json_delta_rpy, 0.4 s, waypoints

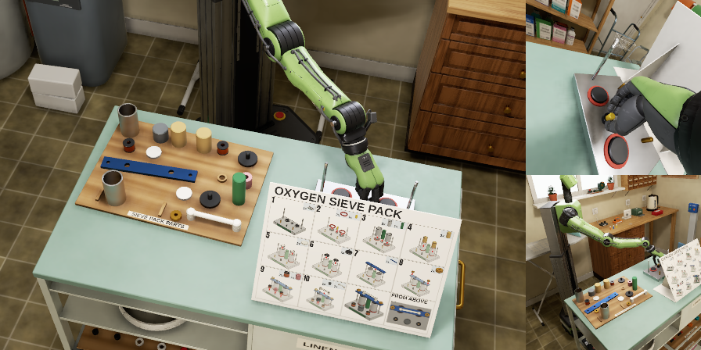R 747 -198 57, 0 -2 -100, 100 -6 0, 19, tips 15 30 124, 23 64 125, 6 64 125, -10 41 66. Base. Camera 1471 -1108 1500, -50 39 -78, 58 81 4

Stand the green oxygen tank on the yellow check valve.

{"arm": {"position": {"x": -5.1, "y": -7.5, "z": 78.9}, "rotation": {"roll": -0.1, "pitch": -0.2, "yaw": -1.3}, "grip": 0.44, "thumb": {"thumb_x": 0.0, "thumb_y": -11.7, "thumb_z": 0.0}, "index": {"index_x": 0.0, "index_y": 11.6, "index_z": 0.0}, "middle": {"middle_x": 0.0, "middle_y": 11.6, "middle_z": 0.0}, "ring": {"ring_x": 0.0, "ring_y": 0.0, "ring_z": -0.6}}}
